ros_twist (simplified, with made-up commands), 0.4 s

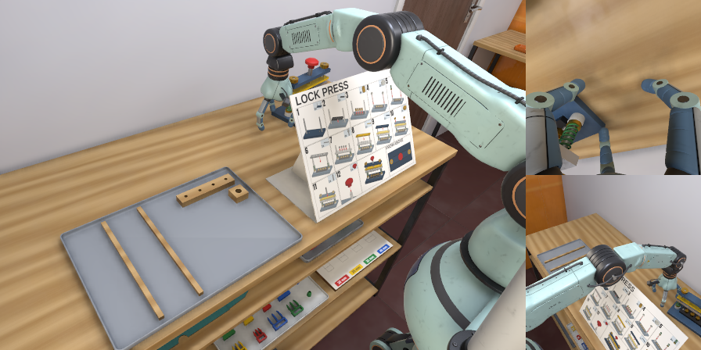R 684 -62 32, 1 -5 -100, 79 62 -2, 100, tips 0 -54 147, 46 27 147, -65 17 145. Base. Camera -32 602 612, 57 -51 -64, -61 -79 9

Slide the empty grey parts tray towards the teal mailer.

twist: {linear: {x: 0.000, y: 0.002, z: 0.001}, angular: {x: 0.00, y: 0.00, z: 0.00}}
gripper: {position: 0.091}
thumb: {thumb_x: 0.000, thumb_y: 0.000, thumb_z: 0.000}
index: {index_x: 0.000, index_y: 0.000, index_z: 0.000}
middle: {middle_x: 0.043, middle_y: 0.021, middle_z: 0.006}
cmd_vel: {linear: {x: 0.000, y: 0.000}, angular: {z: 0.002}}
